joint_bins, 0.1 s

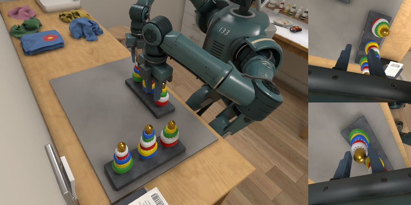R joints 133 7 -132 92 -42 64 142, 449 -34 167, -1 0 -100, -100 -7 1, 35. L joints 112 57 -89 96 -75 108 -112, 446 302 254, -1 0 -100, -44 90 0, 35. Torso joints 318. Base. Camera 558 804 700, -17 -70 -69, -98 17 6

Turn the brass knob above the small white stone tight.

123 132 136 128 119 134 91 82 128 128 128 128 128 128 128 82 128 128 128 128
